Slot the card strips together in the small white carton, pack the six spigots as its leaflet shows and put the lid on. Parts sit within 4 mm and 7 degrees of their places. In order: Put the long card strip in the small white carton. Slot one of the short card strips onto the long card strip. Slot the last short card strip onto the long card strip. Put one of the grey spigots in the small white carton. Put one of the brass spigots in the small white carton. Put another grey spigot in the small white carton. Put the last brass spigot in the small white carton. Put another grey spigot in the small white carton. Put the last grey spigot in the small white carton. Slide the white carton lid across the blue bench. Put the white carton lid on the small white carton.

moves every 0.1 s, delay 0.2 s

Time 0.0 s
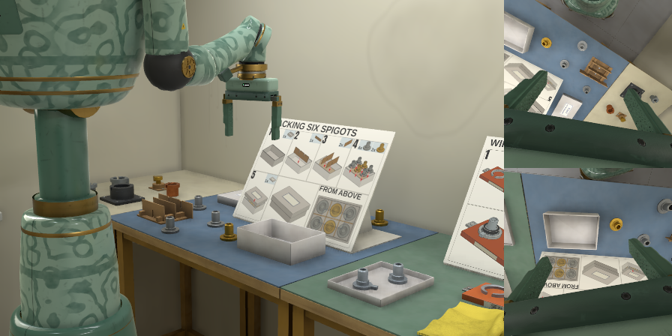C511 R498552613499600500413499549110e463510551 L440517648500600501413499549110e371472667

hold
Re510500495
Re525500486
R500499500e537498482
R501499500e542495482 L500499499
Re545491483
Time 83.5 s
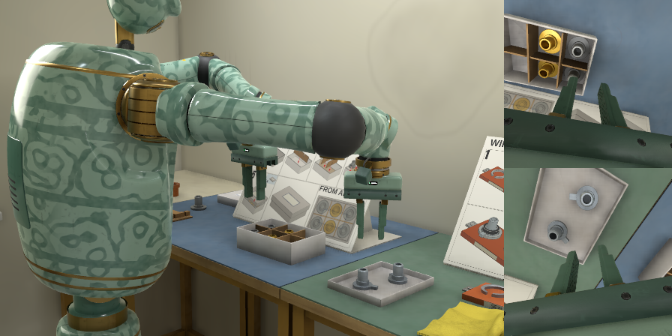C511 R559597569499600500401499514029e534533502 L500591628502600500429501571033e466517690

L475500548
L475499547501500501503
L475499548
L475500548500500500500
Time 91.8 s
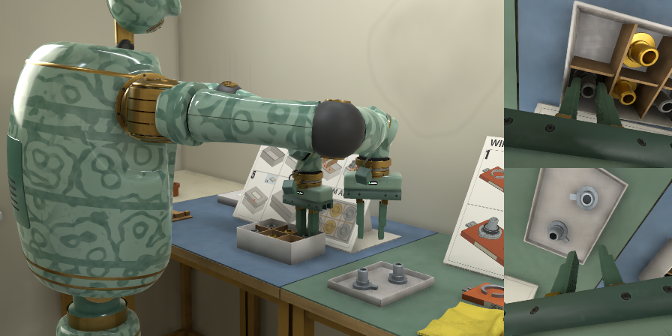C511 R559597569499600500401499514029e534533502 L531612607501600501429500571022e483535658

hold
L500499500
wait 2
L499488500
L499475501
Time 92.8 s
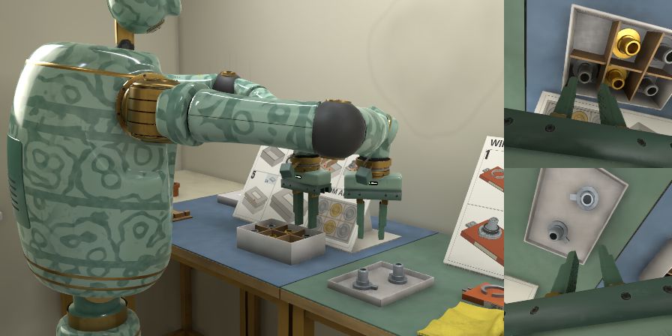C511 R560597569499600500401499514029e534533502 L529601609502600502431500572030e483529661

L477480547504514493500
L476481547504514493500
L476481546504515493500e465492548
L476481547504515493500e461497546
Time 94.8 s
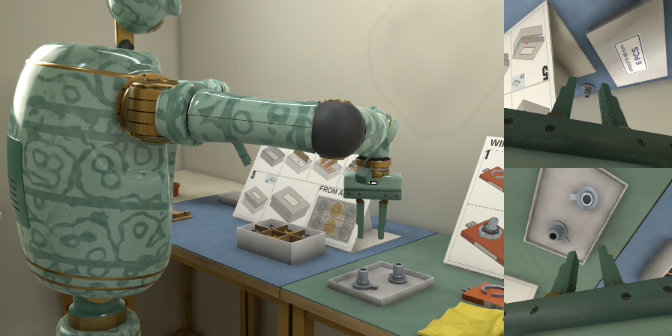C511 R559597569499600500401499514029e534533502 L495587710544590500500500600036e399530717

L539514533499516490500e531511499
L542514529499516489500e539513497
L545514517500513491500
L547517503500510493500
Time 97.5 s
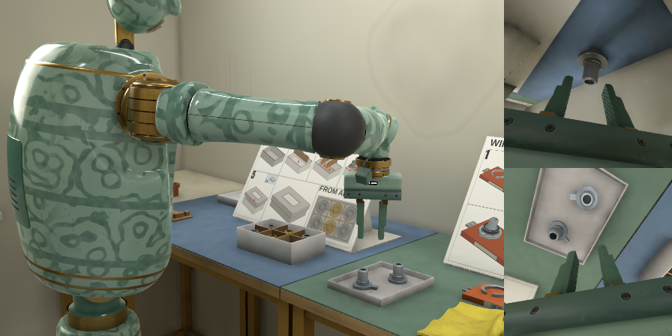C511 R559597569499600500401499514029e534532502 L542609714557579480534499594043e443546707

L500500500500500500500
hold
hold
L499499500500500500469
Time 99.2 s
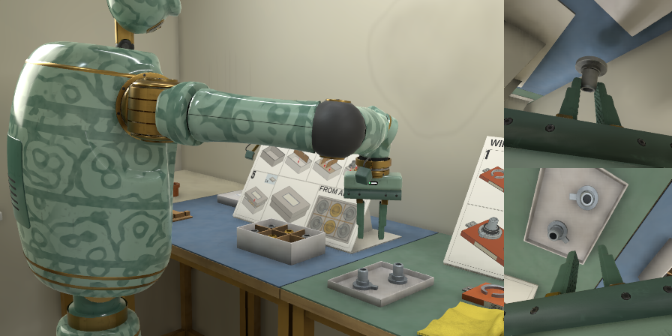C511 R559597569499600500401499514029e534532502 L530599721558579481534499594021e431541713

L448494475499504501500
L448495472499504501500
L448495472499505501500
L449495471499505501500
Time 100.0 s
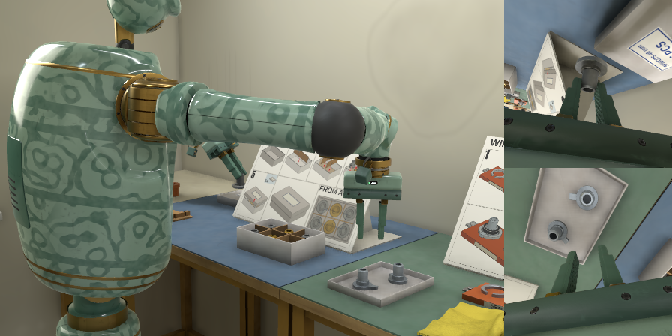C511 R559597569499600500401499514029e534532502 L488594701555579475543498590021e389533715

L500498444499506501500
L511499444500506501500
L518499446500506500500e542510507
L521498447500505500500e549508506
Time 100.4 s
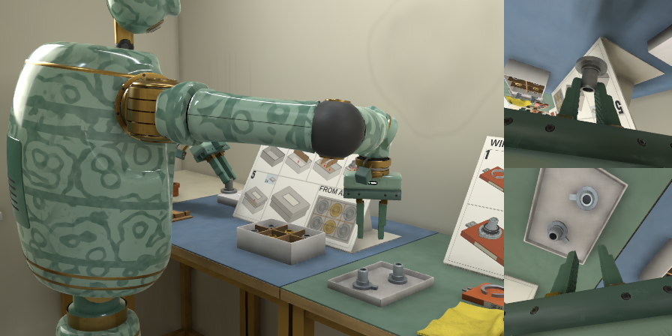C511 R559597569499600500401499514029e534532502 L484593679553580471550499587021e385533714

L522498448500504500500
L521499448500505500500
L522499448500505500500
L522499448500505500500
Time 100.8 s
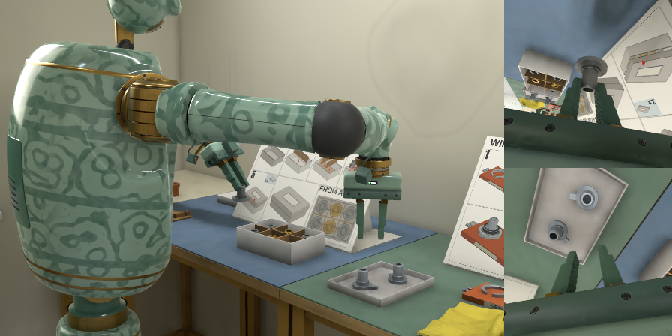C511 R559597569499600500401499514029e534532502 L494593656550580467556499583021e406537717

L522498448500504500500
L522498448500504500500
L522498449500505500500
L522498449500505500500
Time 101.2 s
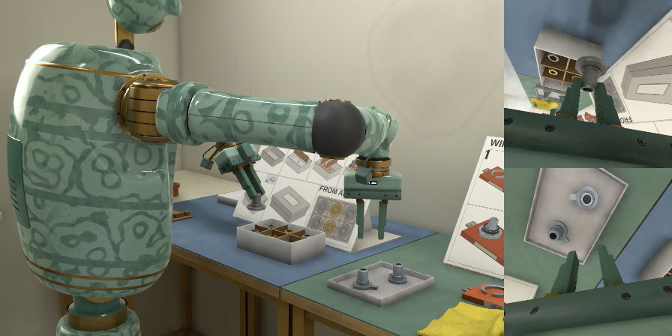C511 R559597569499600500401499514029e534532502 L504592634548580464562499579021e431542713

L522498449499504500500e548502466
L522499449500504499500
L521501452500505499500
L519504457500504500500
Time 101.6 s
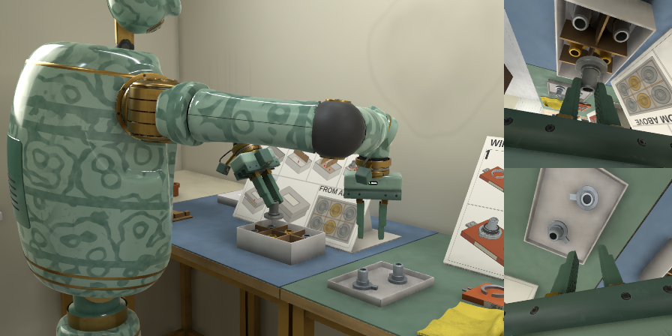C511 R559597569499600500401499514029e534532502 L515592612545580460567500575021e454544700

L512511472499502500500
L505516487
L501511497
hold
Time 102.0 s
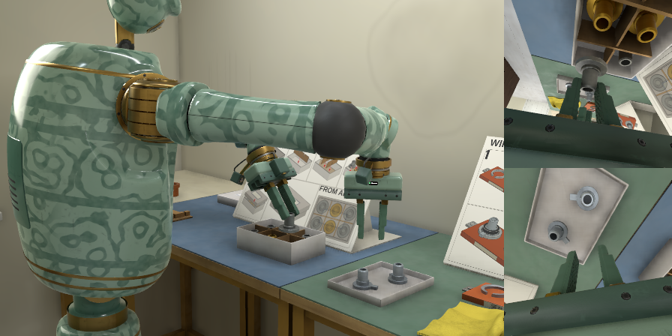C511 R560597569499600500401499514029e534532502 L522595596543580458570499571021e468547686

L500500501
hold
hold
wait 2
L499500501
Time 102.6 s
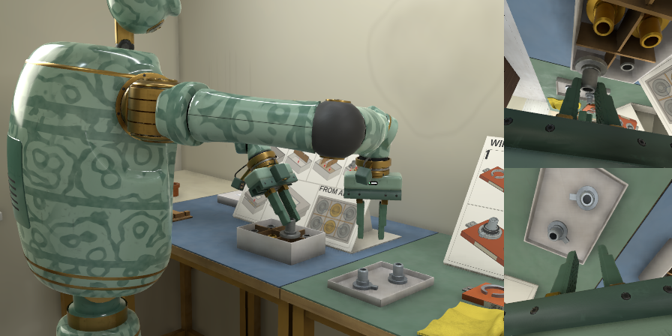C511 R559597569499600500401499514029e534532502 L522597596543580458570500571021e468549685

hold
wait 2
L500501499
L500503498
L499504498500501500500
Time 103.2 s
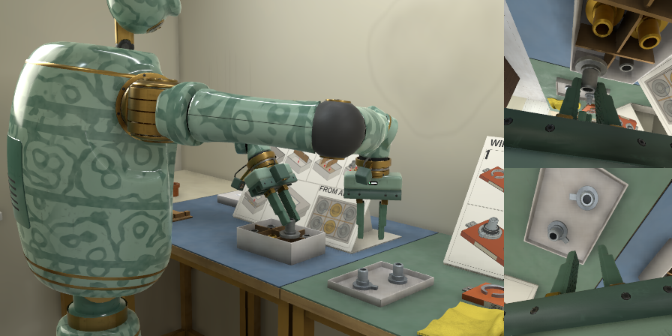C511 R559597569499600500401499514029e534532502 L522597596543580458570500571021e467549685

L499505499
L499505500
L499505500
L500505500
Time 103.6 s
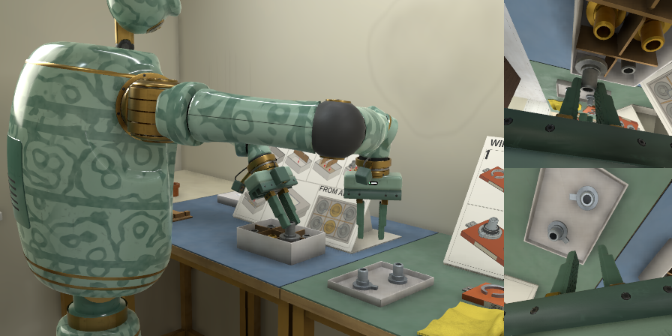C511 R559597569499600500401499514029e534532502 L522599595543580458571500571021e467550684

L500505500
L499505500
L499505500
L500505500
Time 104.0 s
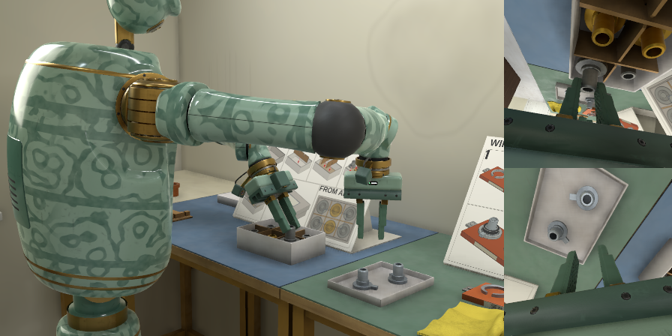C511 R559597569499600500401499514029e534532502 L522602595543580458571500571021e467552684

L500505500
L500505500
L499505500
L499505500
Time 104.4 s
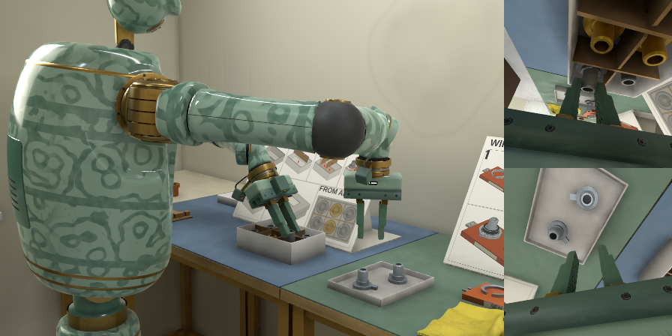C511 R559597569499600500401499514029e534532502 L522604595543580458571500571021e466554684

L500505500
L500505500
L499505500
L499505500
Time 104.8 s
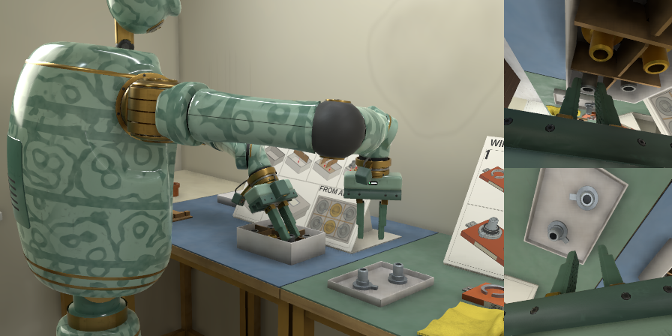C511 R559597569499600500401499514029e534532502 L522607596543580458571500571021e466555684

L499506500
hold
L500502500
L500500500
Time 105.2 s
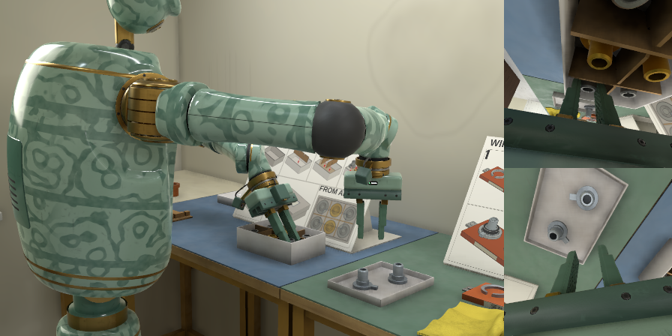C511 R559597569499600500401499514029e534532502 L522609596543580458571500571021e465557683

hold
hold
L500500500500500500510
L500500500500500500508
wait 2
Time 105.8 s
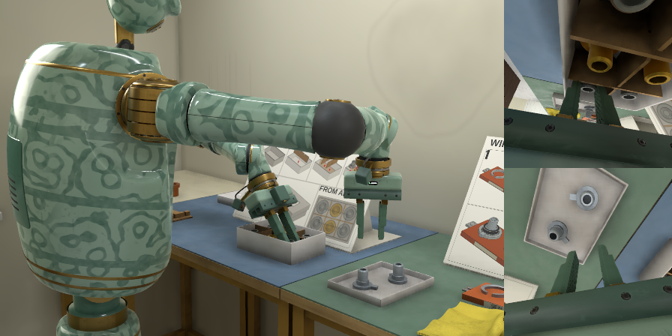C511 R559597569499600500401499514029e534532502 L522610595543580458571500571021e465557683

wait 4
L499499499
hold
hold
hold
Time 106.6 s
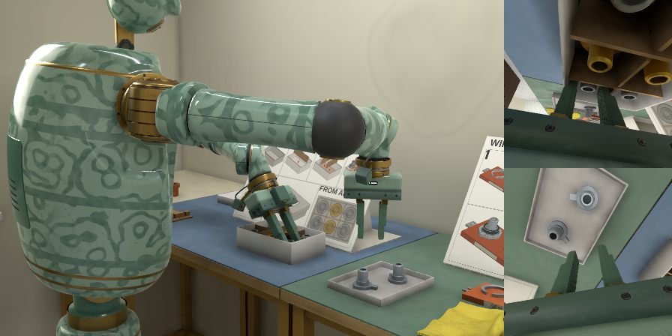C511 R559597569499600500401499514029e534532502 L522610595543580458571500571029e465557683

R493499497 L499490500
R486499493 L499479500501500500500
R480499490 L499474500504500503500
R477500490 L499475500506500507500
R480500491 L498484501509500510500
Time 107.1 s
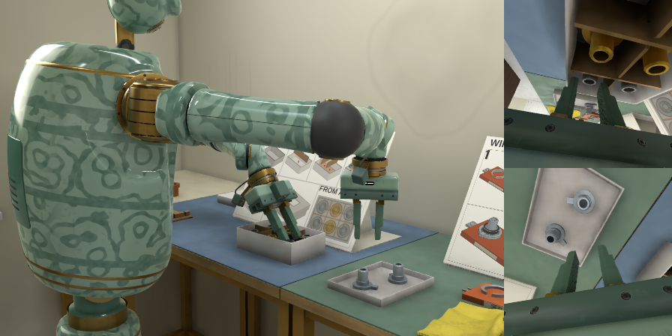C511 R558597568499600500401499514029e533532500 L522607595543580458571500571029e466555684

R486500493 L497493503512500512500
R492500496 L496497503513500513500
L496498503514500513500
R499499500 L496499503514500512500
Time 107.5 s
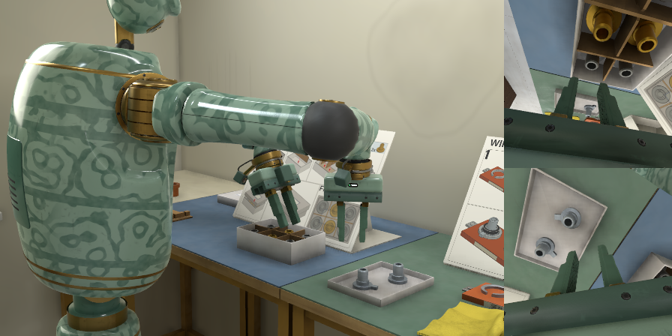C511 R549597564500600500401500514029e530532494 L521599596532589468571500571029e473542679

L497498503513500512500
L496497503512500512500
L497497502511500511500
L497498502509500508500
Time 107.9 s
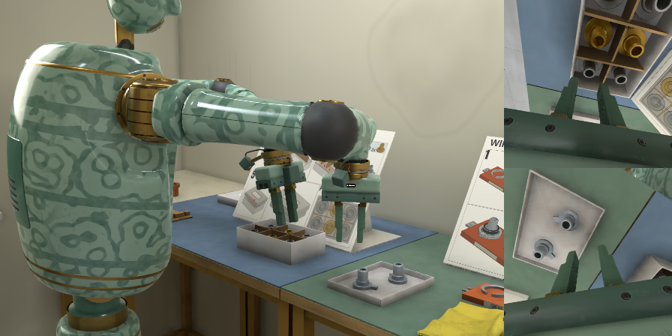C511 R548597563499600500401499514029e530532494 L520598597516597485571499571029e480533669

L498498501506500505500
L499498501503500503500
hold
hold
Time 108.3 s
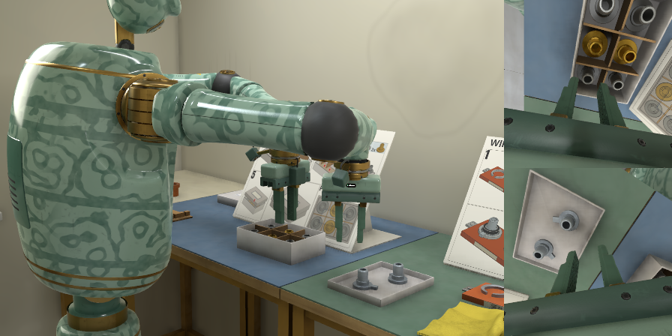C511 R548597563499600500401499514029e530532494 L519597598501600499571500571029e483528661

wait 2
B500501501
B500509510
B499523525
B498537539
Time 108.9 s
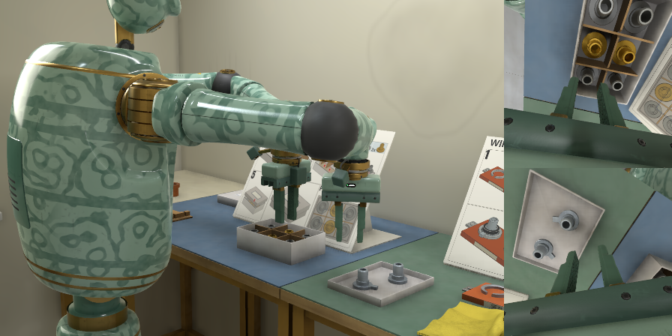C511 R548597563499600500401499514029e530532494 L519597598500600500571500571029e483528660

B497546549
B497549552
B497543546
B498533535
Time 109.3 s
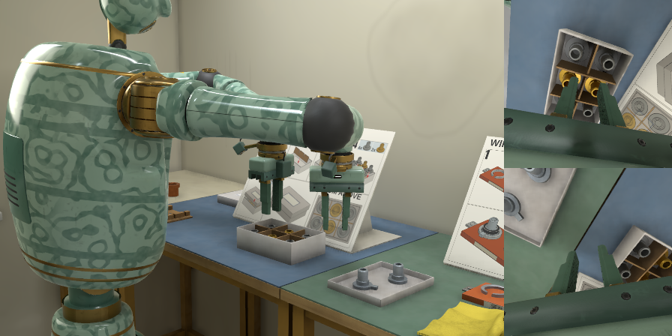C511 R542597590499600500400499504029e531532519 L509597622500600500563500578029e466528679

B499518519
hold
hold
hold
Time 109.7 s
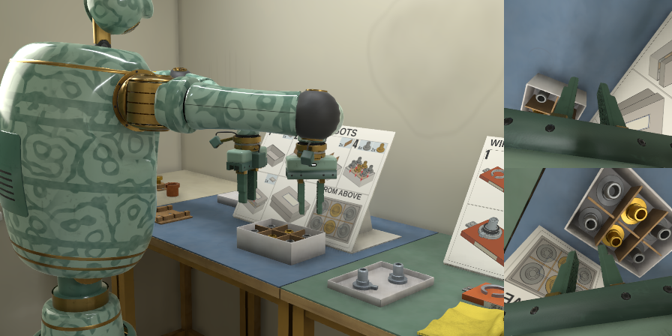C511 R532597615499600499400499493029e529532543 L496597643500600500554500584029e448528695

hold
hold
hold
L498499504500504500500
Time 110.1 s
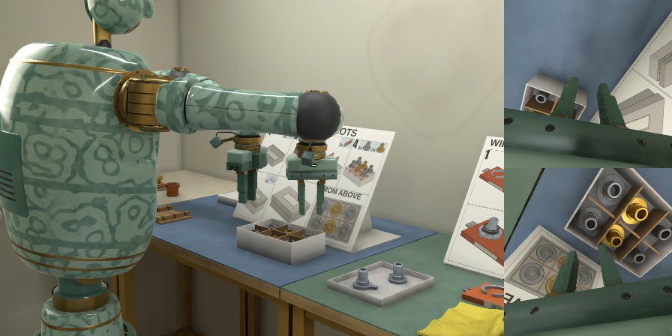C511 R532597615499600499400499493029e529532543 L496597643500600500554500584029e448528696

L496497511500508500500
L494496517500512500500
R498499501 L493495521500515500500
R492500507500502500500 L491495523500517500500
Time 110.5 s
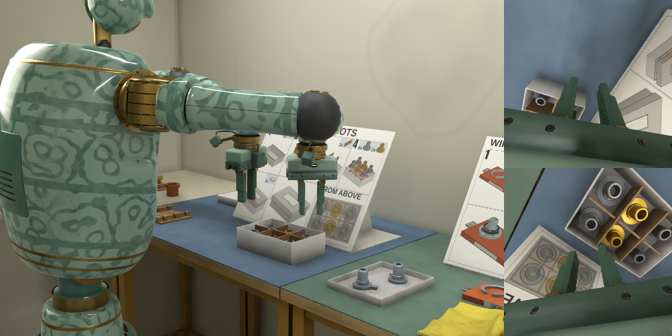C511 R532597614499600500400499493029e529532543 L496597644500600500558500582029e447528698

R483500514500505500500 L491495525500518500500
R473500523500508500500 L491495526500518500500
R466500529500510500500 L491494526500518500500
R461500533500512500500 L491494525500519500500
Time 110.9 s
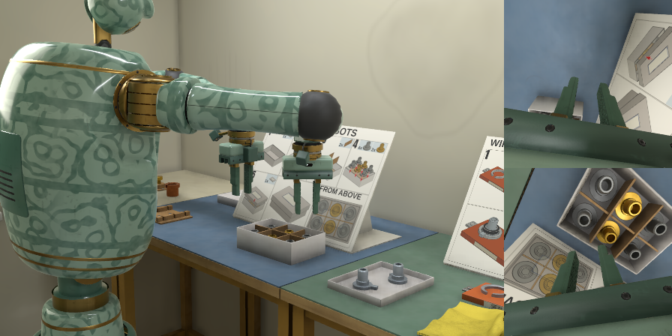C511 R529597617499600500400499497029e530532546 L492595654500600500577500564029e442529706

R459499535500512500500 L491494525500519500500
R459500535500512500500 L492495525501518500500
R459500535501512500500 L491495525501518500500
R459500535501513500500 L491494525500518500500
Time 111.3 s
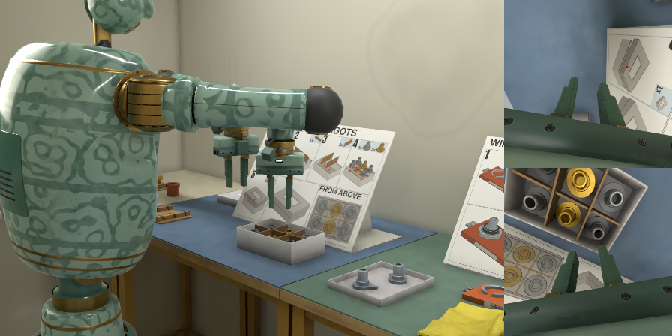C511 R513597630500600499401500513029e532531562 L488592665500600500592500540029e434530714

R459499535501513501500 L491495525500518500497
R459499535501512501500 L492495526500518500500
R460500534500512500497 L494496526500518500500
R459500534500512500497 L496498526500519500500
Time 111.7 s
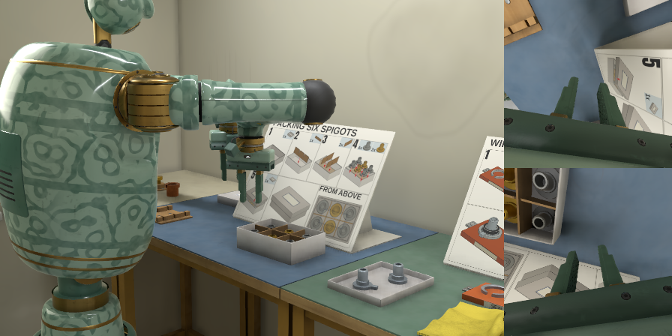C511 R495597645500600499405500532029e530529583 L484590676500600500599500514027e427531721

R459500535501512501500 L498501528501519500500
R459500535501512501500 L502503530501518500500
R459500535501512500500 L505506531500518500500
R459500535501512500500e468501541 L508508532500518499500
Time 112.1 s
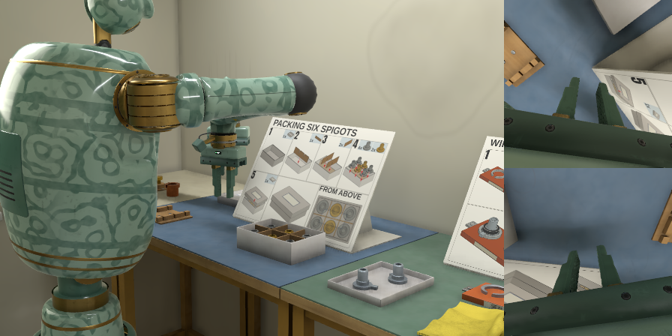C511 R477598660500600499412500548026e522527604 L482589688500600500599500486026e420534726

R460500535501512501500e466503538 L510510534500518499500
R462500532501512501500e466502533 L513512534501519499500
R466501528501511500500e467502528 L515513534501519499500
R477507520501507500500 L515513534501518499500
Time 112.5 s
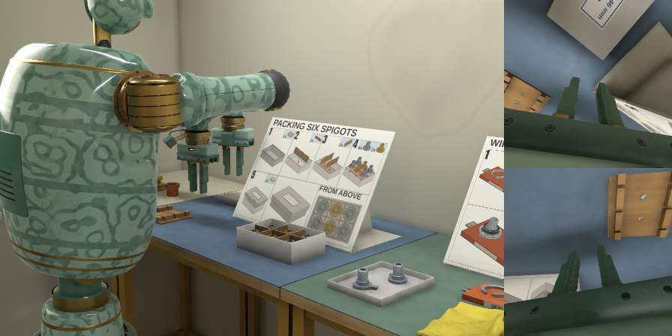C511 R462598672500600499421500561026e507526622 L484592700500600500593500463026e417539727

R488512511501503500500 L514514534501518499500
R496509504 L513518530501516499500
L511522523500513499500
L507522514500507499500
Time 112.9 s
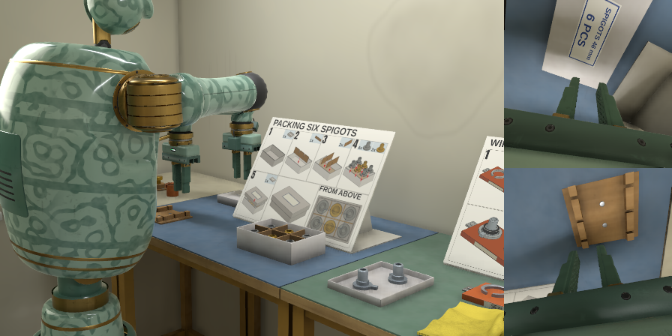C511 R449601683500600499430500572026e496528631 L490599717500600500577500437026e418545725

R500499500500500501500 L503519506501502499500
L501511501
L501504499501500499500
R500500499
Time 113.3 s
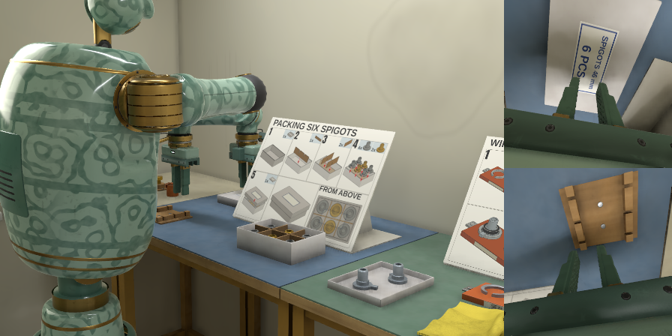C511 R449602683499600500430500572026e496529631 L493608725499600500569500428026e421550722

hold
hold
L498503500
L497507500
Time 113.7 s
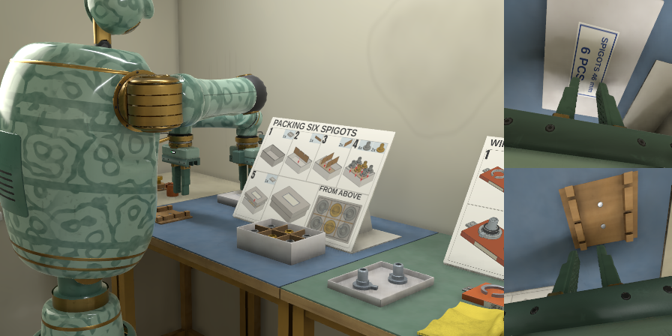C511 R449602683499600500430500572026e496529631 L493610724500600500569500428026e421551721

L498508500
L500505500
L500503500
L500502500
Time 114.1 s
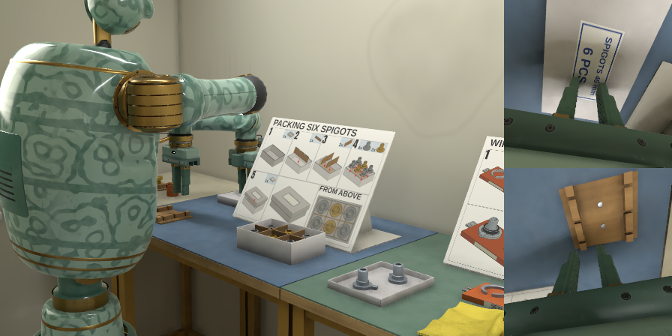C511 R449602683499600500430500572026e496529631 L493612725500600500569500428026e420552721

hold
hold
L493502494
L486502488
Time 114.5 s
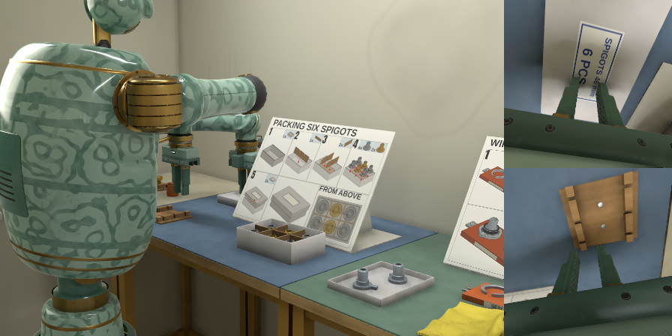C511 R449602683499600500430500572026e496529631 L493613725500600501569500428026e420553721

L481503485500500501500
L480503483
L480503483
L479503483
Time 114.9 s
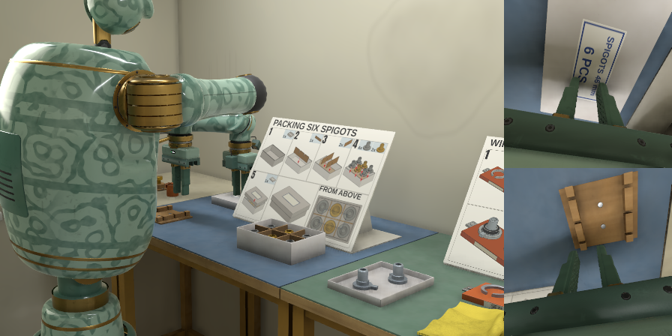C511 R449602683499600500430500572026e496529631 L488613721500600501569501428026e416553723

L479503483
L479503482
L479503483
L480503483
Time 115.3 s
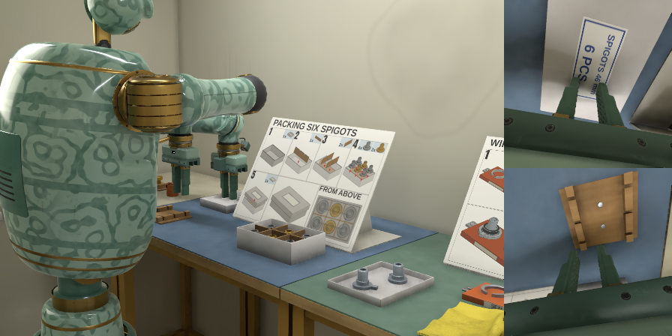C511 R449602683499600500430500572026e496529631 L480613713500600501569501428026e409554727

L483503485
L486503489
L491503493
hold
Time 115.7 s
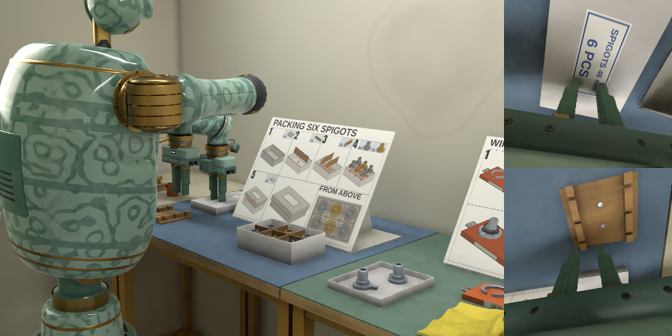C511 R449602683499600500430500572026e496529631 L472613706500600501569501428026e404554729

hold
L500494500
R501500501 L502484501
R505500506500502500500 L509474507500501500500
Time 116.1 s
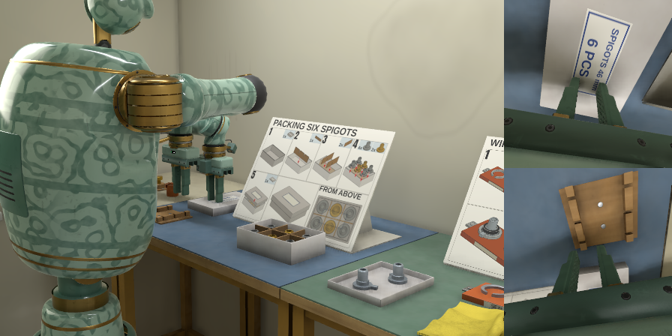C511 R449602683499600500430500572026e496529631 L471613705500600501569501428026e403554729

R510501512500503500500 L517472514
R515504517500503500500 L527481522500502500500
R518506519500503499500 L534492527
R513509514500503499500 L538499530500502499500
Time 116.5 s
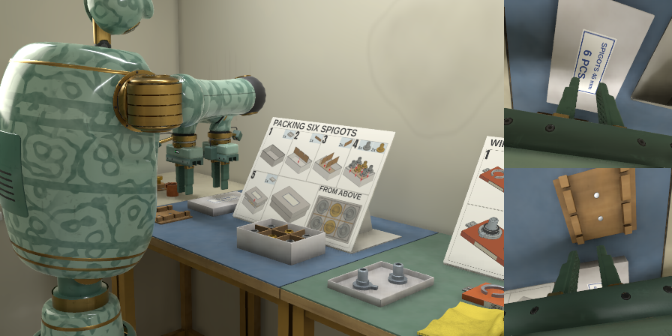C511 R452602687499600499432500574026e496530631 L476603709500600501568501427026e406549730

R506512507 L537502530500502499500
R502508502 L535504528501502499500
L530505524501502499500
L520509516
